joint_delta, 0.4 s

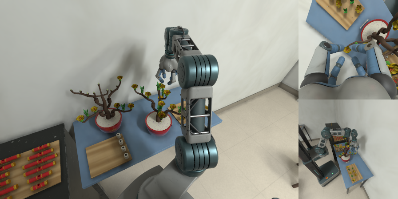R joints 93 -54 23 75 0 75 -107, 409 -453 292, 11 -8 -99, 37 93 -4, 39, tips 0 -29 158, 29 0 157, 0 29 157, -29 0 157. Torso joints 593. Base. Head -45 44. Camera -3 104 789, 51 -51 -69, -71 -71 0

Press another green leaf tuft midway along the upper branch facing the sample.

R535542595478505500593498t500501500i500500500m500500500r501500500 T501
